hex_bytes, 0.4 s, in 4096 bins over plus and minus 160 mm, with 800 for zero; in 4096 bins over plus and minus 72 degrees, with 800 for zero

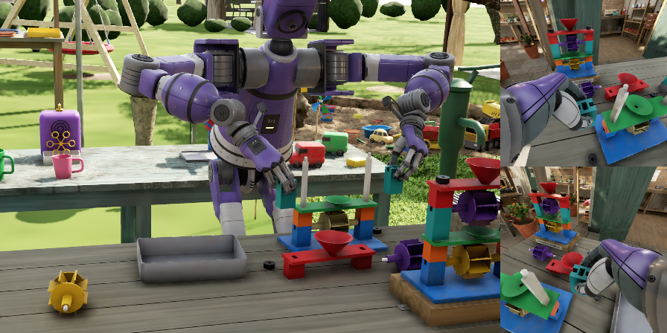R 101 476 1644, 47 86 19, 38 0 -93, 25, tips 15 27 124, 24 67 125, 6 66 125, -11 43 56. L 395 478 1804, -47 86 -19, -37 0 93, 25, tips 15 -27 124, 23 -66 125, 6 -66 125, -11 -43 56. Base. Camera 665, 1 25 97, 100 -4 0

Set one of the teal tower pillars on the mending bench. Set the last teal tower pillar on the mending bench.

5CF823B75800800800E518008008008008008008008008008008008005FB800B85800800800E62800800800800800800800800800800800800800800800
